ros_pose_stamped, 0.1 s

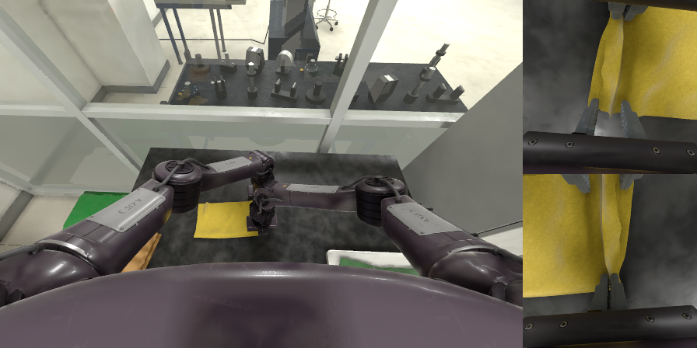R 356 -1 815, 0 0 -100, 7 -100 0, 2. L 477 2 819, -1 3 -100, -7 100 3, 31. Base. Head 0 58. Camera 125 0 1622, 53 0 -85, 0 -100 0
right_pose: {position: {x: 0.3559, y: -0.0015, z: 0.8146}, orientation: {x: -0.999, y: -0.036, z: -0.001, w: 0.002}}
right_gripper: {position: 0.0021}
left_pose: {position: {x: 0.4766, y: 0.0022, z: 0.8192}, orientation: {x: 0.033, y: -0.999, z: -0.013, w: 0.004}}
left_gripper: {position: 0.0310}
base: {forward: 0.0000, left: 0.0000, turn_left: 0.000}
head: {pan: 0.000, tilt: 1.011}

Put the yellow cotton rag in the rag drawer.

right_pose: {position: {x: 0.3552, y: -0.0018, z: 0.8119}, orientation: {x: -0.999, y: -0.037, z: 0.000, w: 0.003}}
right_gripper: {position: 0.0012}
left_pose: {position: {x: 0.4768, y: -0.0002, z: 0.8195}, orientation: {x: 0.035, y: -0.999, z: -0.018, w: 0.004}}
left_gripper: {position: 0.0340}
base: {forward: 0.0001, left: 0.0000, turn_left: 0.000}
